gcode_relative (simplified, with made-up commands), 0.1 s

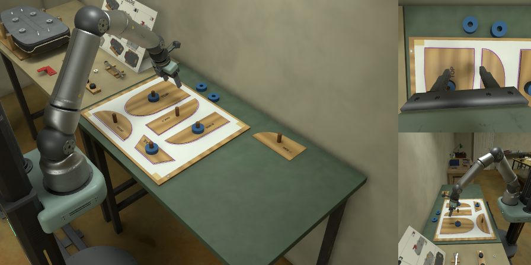R 623 185 104, 33 4 -94, 12 -99 0, 68. Base. Camera -238 -1057 1119, 47 59 -65, 76 -64 -3

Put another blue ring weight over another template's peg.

G91 G1 X20.1 Y-16.3 Z-0.2 A0.1 B1.2 C-1.2 S68.3
